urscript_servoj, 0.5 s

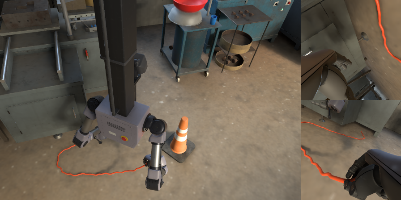R joints -48 14 99 -114 46 101, 77 -139 236, -19 17 -97, 65 76 0, 5, tips 20 42 121, 22 64 126, 5 61 126, -11 34 61, -25 30 61. L joints -30 16 92 126 100 -151, 31 488 257, -82 55 -15, -57 -80 19, 96, tips 15 12 123, 26 -105 124, 5 -106 125, -16 -106 122, -40 -102 103. Torso joints 23. Base. Camera -795 -486 2003, 64 25 -72, 40 -91 4
servoj([-0.8462, 0.2423, 1.7289, -1.9950, 0.8020, 1.7568]) # right
rq_move(241) # right
set_thumb([0.020, 0.042, 0.121]) # right
set_index([0.022, 0.064, 0.126]) # right
set_middle([0.005, 0.061, 0.126]) # right
set_ring([-0.011, 0.034, 0.061]) # right
set_little([-0.025, 0.030, 0.061]) # right
servoj([-0.5227, 0.2717, 1.6046, 2.2057, 1.7424, -2.6431]) # left
rq_move(0) # left
set_thumb([0.015, 0.012, 0.123]) # left
set_index([0.026, -0.105, 0.124]) # left
set_middle([0.005, -0.106, 0.125]) # left
set_ring([-0.016, -0.106, 0.122]) # left
set_little([-0.040, -0.102, 0.103]) # left
set_torso([0.023])
set_base([0.000, 0.000, 0.0000])

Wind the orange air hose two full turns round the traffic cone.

servoj([-0.6237, 0.5257, 1.6384, -1.9567, 0.9356, 1.8259]) # right
rq_move(255) # right
set_thumb([0.021, 0.049, 0.119]) # right
set_index([0.021, 0.059, 0.125]) # right
set_middle([0.005, 0.050, 0.120]) # right
set_ring([-0.011, 0.037, 0.059]) # right
set_little([-0.026, 0.034, 0.056]) # right
set_base([0.000, 0.000, 0.0003])
